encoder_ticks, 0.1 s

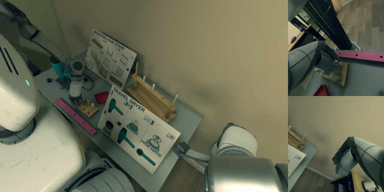R joints 149 126 -104 140 -91 84 -140, 367 -360 481, 23 -10 -97, 97 2 23, 0, tips 23 48 87, 19 51 134, 6 47 80, -10 43 71. L joints 67 87 -118 115 -56 49 53, 292 343 63, 0 -1 -100, 71 71 -1, 5, tips 17 -38 135, 26 -62 136, 7 -58 136, -11 -43 71. Torso joints 731. Base. Camera 102 -264 861, 52 34 -78, 66 -75 11
3747,3487,861,3641,1017,3007,455,0,23,48,87,19,51,134,6,47,80,-10,43,71,2814,3039,710,3354,1412,2603,2650,5,17,-38,135,26,-62,136,7,-58,136,-11,-43,71,731,0,0,2048

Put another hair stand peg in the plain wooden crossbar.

3747,3487,861,3642,1017,3007,455,0,23,48,87,19,51,135,6,47,80,-11,43,72,2813,3039,709,3354,1412,2603,2650,0,17,-46,132,25,-59,134,6,-55,134,-11,-43,69,731,0,0,2048
